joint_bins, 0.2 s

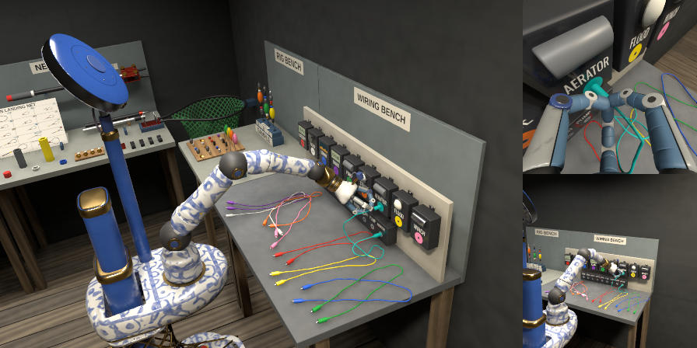R joints 17 39 19 80 -80 42 -146, 744 -187 984, 59 -57 -57, -80 -42 -42, 1, tips 0 -9 131, 8 1 135, -8 1 135. Torso joints 440. Base. Camera -45 -1334 1930, 28 83 -49, 92 -37 -10

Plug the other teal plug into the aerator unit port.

128 128 128 128 128 128 128 1 128 124 131 134 131 133 122 131 133 128 128 128 128
